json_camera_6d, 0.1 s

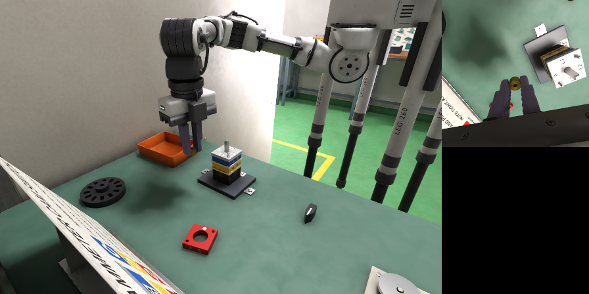R -64 1 551, 3 88 48, 78 -32 54, 17. Base. Camera 390, -1 -88 -47
{"arm": {"position": [-0.064, 0.001, 0.551], "rotation": [-0.628, -0.357, 0.692, 0.778, -0.319, 0.541], "gripper": 0.017}, "base": [0.000, 0.000, 0.000]}

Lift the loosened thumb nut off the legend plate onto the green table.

{"arm": {"position": [-0.077, 0.026, 0.560], "rotation": [-0.180, -0.468, 0.865, 0.983, -0.104, 0.148], "gripper": 0.000}, "base": [0.000, 0.000, 0.000]}
